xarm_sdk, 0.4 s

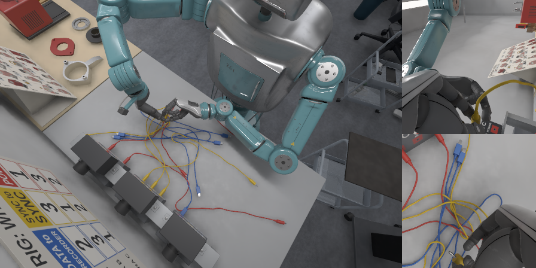R 489 -131 153, -18 69 -70, 0 -71 -71, 15, tips 15 26 125, 15 67 125, 6 45 71. L 473 -117 145, 82 -37 -44, -5 71 -71, 0, tips 16 -36 124, 17 -57 126, 7 -45 63. Base. Camera 659 174 809, -31 -20 -93, -62 78 4
right.set_servo_cartesian([489.2, -131.2, 153.0, -134.6, 7.5, 7.5])
right.set_gripper_position(131)
right.move_thumb(15.1, 26.2, 124.5)
right.move_index(15.2, 67.4, 125.2)
right.move_middle(6.0, 44.6, 71.3)
left.set_servo_cartesian([472.7, -117.4, 145.3, -121.8, 33.9, -133.6])
left.set_gripper_position(0)
left.move_thumb(15.8, -36.0, 124.2)
left.move_index(17.1, -57.3, 126.0)
left.move_middle(6.7, -44.8, 63.0)
base.move(0.0, 0.0, 0.0)

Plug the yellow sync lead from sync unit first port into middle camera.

right.set_servo_cartesian([498.1, -150.8, 172.4, -132.7, 5.0, 14.2])
right.set_gripper_position(127)
right.move_thumb(15.3, 26.3, 124.6)
right.move_index(15.1, 67.1, 125.2)
right.move_middle(6.2, 44.4, 73.5)
left.set_servo_cartesian([475.1, -116.8, 145.3, -121.8, 34.1, -133.7])
left.move_thumb(21.1, -61.2, 114.1)
left.move_index(20.7, -32.2, 114.2)
left.move_middle(6.7, -45.2, 62.6)
base.move(0.1, 0.0, 0.0)
